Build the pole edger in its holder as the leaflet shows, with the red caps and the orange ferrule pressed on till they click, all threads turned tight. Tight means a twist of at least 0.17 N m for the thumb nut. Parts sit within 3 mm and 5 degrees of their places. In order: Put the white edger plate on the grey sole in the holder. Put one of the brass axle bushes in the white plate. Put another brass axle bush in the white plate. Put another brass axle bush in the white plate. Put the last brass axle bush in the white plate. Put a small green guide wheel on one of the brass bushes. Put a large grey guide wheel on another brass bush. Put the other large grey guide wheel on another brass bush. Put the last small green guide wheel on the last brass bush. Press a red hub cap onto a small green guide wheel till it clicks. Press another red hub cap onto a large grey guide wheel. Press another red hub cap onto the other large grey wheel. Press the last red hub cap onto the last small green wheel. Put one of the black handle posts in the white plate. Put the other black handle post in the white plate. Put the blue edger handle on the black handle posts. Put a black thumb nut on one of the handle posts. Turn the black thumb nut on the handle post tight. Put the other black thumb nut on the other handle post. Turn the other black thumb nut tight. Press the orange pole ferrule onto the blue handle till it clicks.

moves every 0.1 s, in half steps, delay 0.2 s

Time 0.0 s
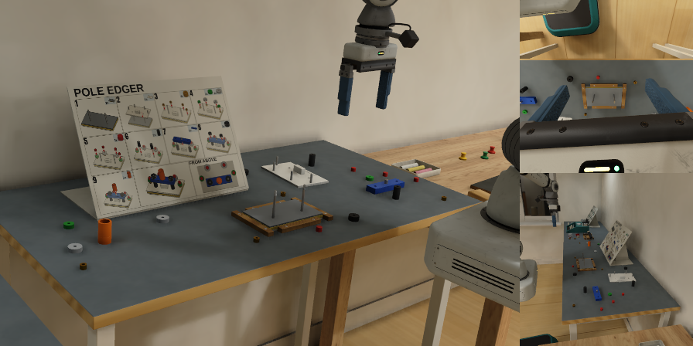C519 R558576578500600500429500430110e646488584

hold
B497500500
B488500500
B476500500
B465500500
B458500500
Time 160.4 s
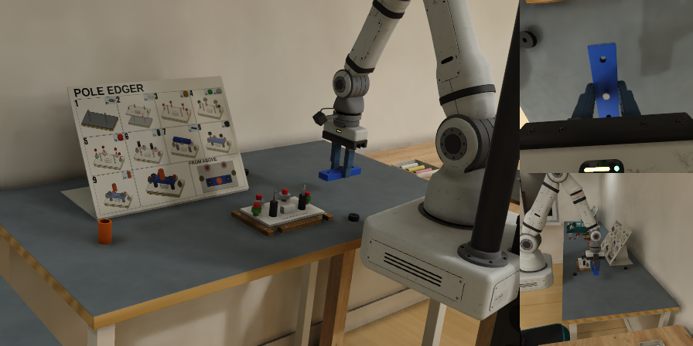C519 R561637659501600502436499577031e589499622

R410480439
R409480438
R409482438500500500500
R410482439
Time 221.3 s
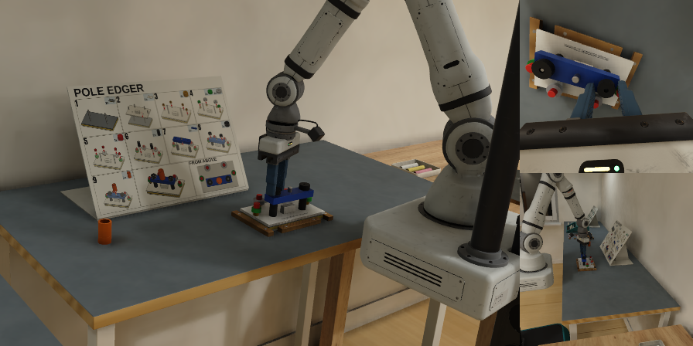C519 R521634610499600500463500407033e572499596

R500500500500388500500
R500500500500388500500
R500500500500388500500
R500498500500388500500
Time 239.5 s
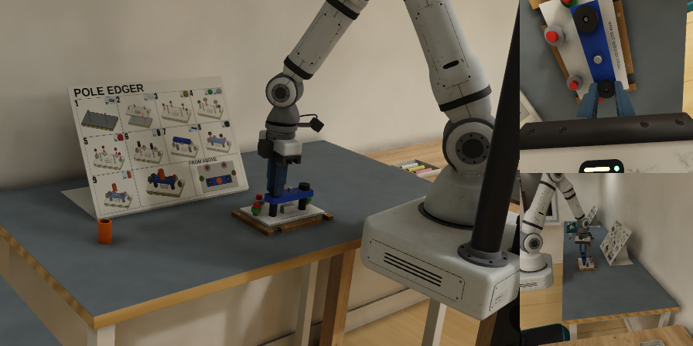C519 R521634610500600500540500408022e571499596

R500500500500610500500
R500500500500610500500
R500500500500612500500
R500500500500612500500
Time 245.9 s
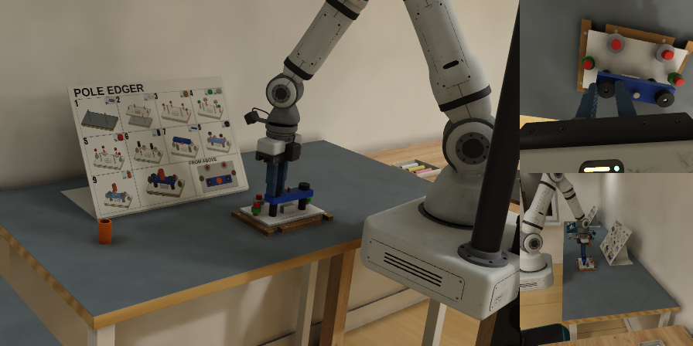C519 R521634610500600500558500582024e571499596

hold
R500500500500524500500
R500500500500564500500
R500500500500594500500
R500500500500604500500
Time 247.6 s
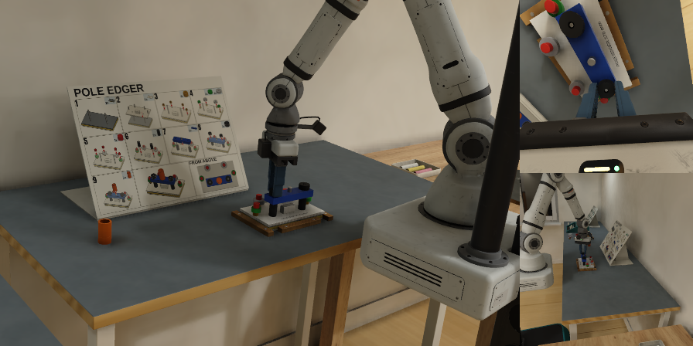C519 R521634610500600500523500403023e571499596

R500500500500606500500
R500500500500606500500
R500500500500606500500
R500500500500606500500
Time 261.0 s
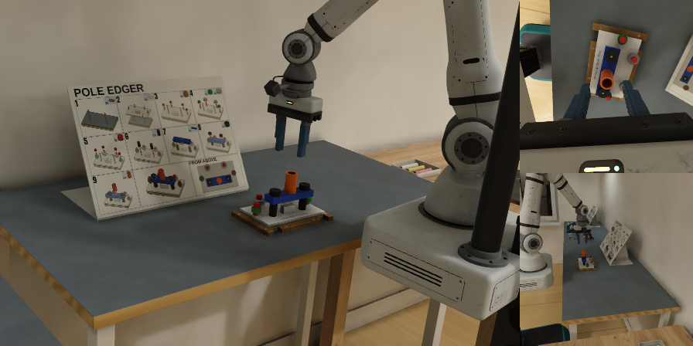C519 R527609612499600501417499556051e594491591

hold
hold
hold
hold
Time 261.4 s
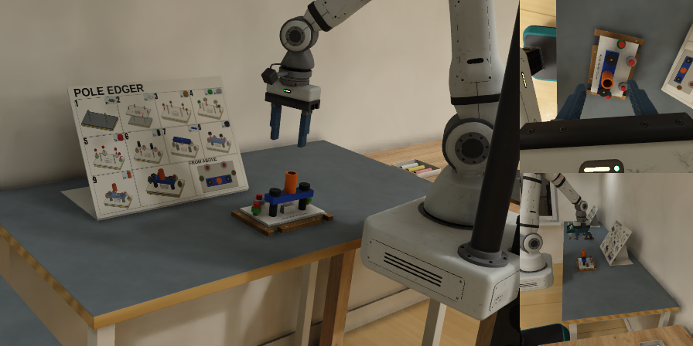C519 R525605610499600500417499556059e596490590

hold
hold
hold
hold
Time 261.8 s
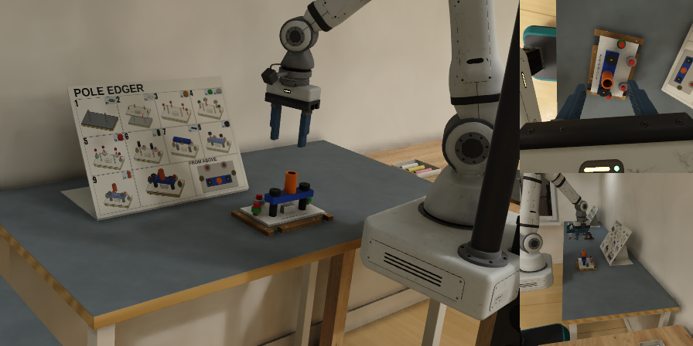C519 R525605610499600500417499556059e596490590

hold
hold
hold
hold
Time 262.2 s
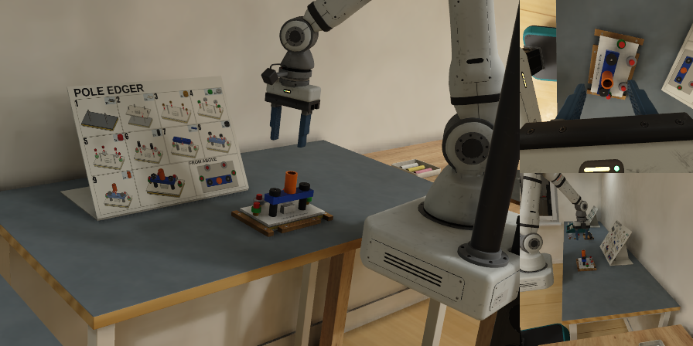C519 R525605610499600500417499556059e596490590

done
